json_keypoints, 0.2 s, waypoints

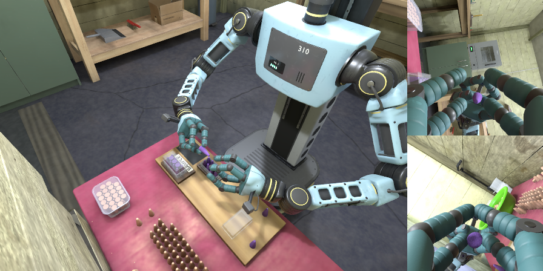R 502 -1 195, 41 90 16, 52 -9 -85, 0, tips 19 -7 130, 19 6 130, -19 14 132, -19 -15 132. L 504 87 183, 49 -86 12, -18 4 98, 18, tips 19 17 131, 19 -17 131, -19 -17 131, -19 17 131. Base. Camera 760 349 710, -43 -52 -73, -78 63 0
{"right": {"points": [453.0, -108.7, 176.1, 497.1, 0.0, 203.5, 507.5, -1.8, 186.5], "thumb": [18.6, -7.0, 130.3], "index": [18.6, 6.3, 130.1], "middle": [-18.6, 13.7, 131.9], "ring": [-18.6, -14.8, 131.6]}, "left": {"points": [445.8, 191.1, 168.0, 501.0, 88.1, 201.3, 507.7, 86.7, 164.4], "thumb": [18.6, 17.0, 131.0], "index": [18.6, -16.8, 131.1], "middle": [-18.6, -16.9, 131.0], "ring": [-18.6, 17.4, 130.9]}, "base": [0.0, 0.0, 0.000]}

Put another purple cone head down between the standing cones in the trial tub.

{"right": {"points": [457.2, -110.2, 180.5, 492.0, 3.8, 197.8, 503.6, 0.9, 181.8], "thumb": [18.6, -5.5, 129.6], "index": [18.6, 3.4, 128.7], "middle": [-18.6, 6.4, 129.5], "ring": [-18.6, -7.7, 129.4]}, "left": {"points": [445.4, 218.7, 177.6, 495.9, 109.8, 195.6, 504.0, 113.9, 159.3], "thumb": [18.6, 17.1, 131.0], "index": [18.6, -16.3, 131.1], "middle": [-18.6, -16.3, 131.0], "ring": [-18.6, 17.2, 131.1]}, "base": [0.0, -0.1, 0.000]}
